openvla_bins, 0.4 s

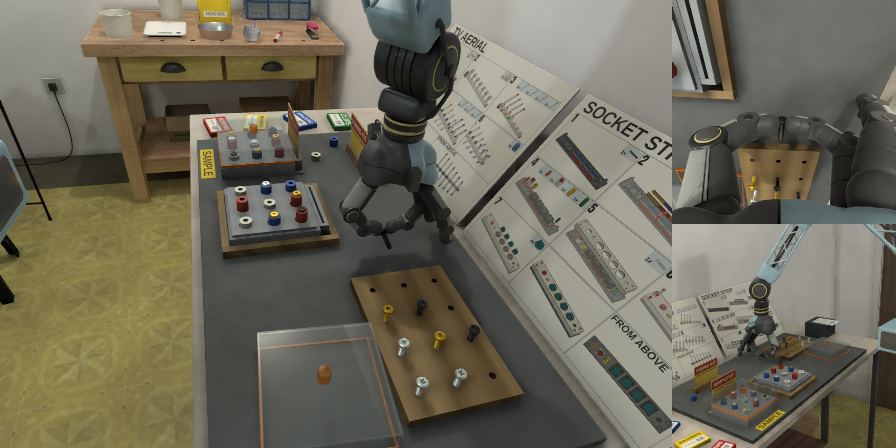R 80 11 699, -8 78 62, 96 -11 26, 7, tips 0 -18 158, 30 100 174, 0 12 160, -30 100 173. Camera 483, 7 -79 -61

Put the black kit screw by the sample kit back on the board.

133 114 112 130 130 126 0 128 128 128 128 128 128 128 128 128 128 128 128
